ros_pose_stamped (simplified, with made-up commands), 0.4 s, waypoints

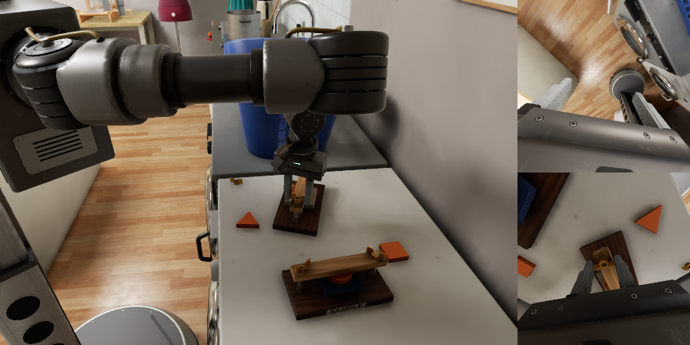R 457 -364 946, 0 0 -100, -40 92 0, 37. L 445 480 1266, 0 0 -100, 0 -100 0, 110. Base. Camera -47 -789 1450, 56 62 -55, 74 -67 -1
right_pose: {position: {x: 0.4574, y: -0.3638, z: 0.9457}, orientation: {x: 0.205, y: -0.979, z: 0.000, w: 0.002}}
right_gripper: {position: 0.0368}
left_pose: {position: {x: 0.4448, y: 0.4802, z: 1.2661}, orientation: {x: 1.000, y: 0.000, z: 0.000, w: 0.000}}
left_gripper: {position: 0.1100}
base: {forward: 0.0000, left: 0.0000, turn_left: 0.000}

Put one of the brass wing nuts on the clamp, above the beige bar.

right_pose: {position: {x: 0.4576, y: -0.3639, z: 0.9457}, orientation: {x: -0.075, y: -0.997, z: -0.001, w: 0.002}}
right_gripper: {position: 0.0309}
left_pose: {position: {x: 0.4447, y: 0.4803, z: 1.2659}, orientation: {x: 1.000, y: 0.000, z: 0.000, w: 0.000}}
base: {forward: 0.0001, left: 0.0000, turn_left: 0.000}
